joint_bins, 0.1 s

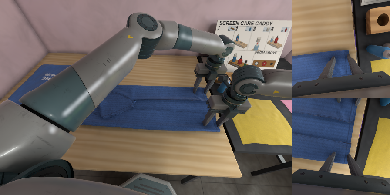R joints 96 45 -106 128 -94 78 -109, 470 -199 19, 0 0 -100, 22 -98 0, 50. L joints 97 -11 -113 56 110 -74 76, 664 -150 18, 0 0 -100, 21 -98 0, 50. Torso joints 607. Base. Head 15 50. Camera 130 18 528, 62 17 -77, 26 -97 0

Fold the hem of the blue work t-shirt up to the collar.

127 128 128 128 127 128 128 99 128 128 128 127 128 128 128 99 128 128 128 128 128 128
